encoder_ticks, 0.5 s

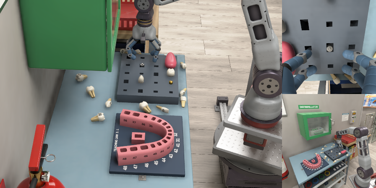R joints 77 15 100 0 64 -9, 430 -494 68, 0 0 -100, 37 -93 0, 66, tips 18 -46 147, 18 37 138, -18 37 138, -18 -36 137. Torso joints 166. Base. Camera 1925 143 1100, -73 -32 -60, -41 91 3
2926,2220,3190,2046,2780,1946,66,18,-46,147,18,37,138,-18,37,138,-18,-36,137,166,0,0,2048

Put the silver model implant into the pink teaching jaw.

2926,2221,3190,2046,2780,1946,36,18,-28,131,18,23,131,-18,23,131,-18,-22,131,166,0,0,2048
